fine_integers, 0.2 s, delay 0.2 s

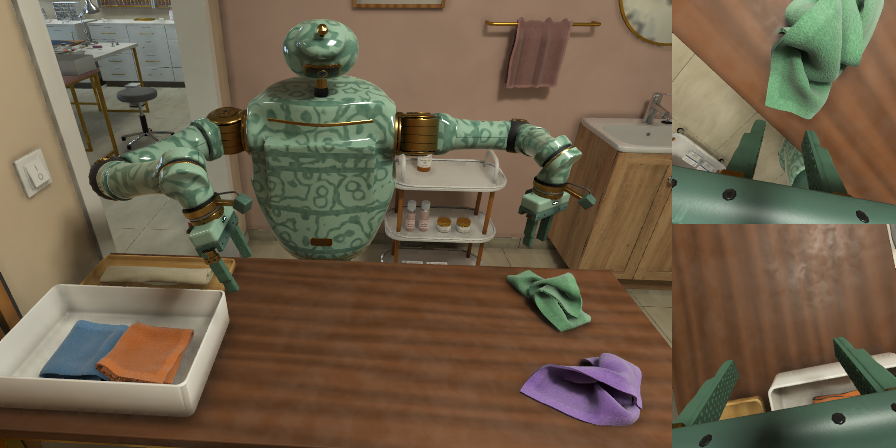R 484 -129 181, 0 35 -94, 100 0 0, 100. L 244 523 119, 0 0 -100, 55 -83 0, 39. Base. Camera 1153 99 686, -86 -5 -51, -6 100 0
48396,-12878,18142,-20242,-20321,-3602,9958,24394,52345,11925,-30065,-9045,21,3906,0,0,0

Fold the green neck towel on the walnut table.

48397,-12879,18141,-20244,-20326,-3603,9958,24780,53309,5756,-30065,-9046,17,3906,-1,-9,0
